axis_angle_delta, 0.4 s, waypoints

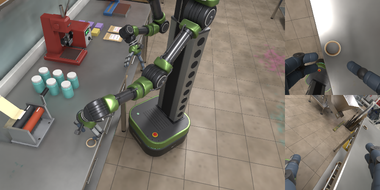R 282 -14 86, 43 75 -50, 84 -13 53, 126, tips 0 -75 146, 12 74 147, -12 74 147. L 741 295 81, 0 0 -100, 50 -87 0, 52, tips 0 35 132, 12 -34 133, -12 -34 133. Camera 905 896 980, -42 -55 -72, -83 56 6

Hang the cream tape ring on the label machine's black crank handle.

right position: 0.0 0.0 0.0; thumb: 0.0 0.0 0.0; index: 0.0 0.0 0.0; middle: 0.0 0.0 0.0
left position: 0.2 0.0 -8.0; rotation: 0.48 -0.35 -0.80 0.2; gripper: 5.2; thumb: 0.0 0.0 0.0; index: 0.0 0.0 0.1; middle: 0.0 0.0 0.1
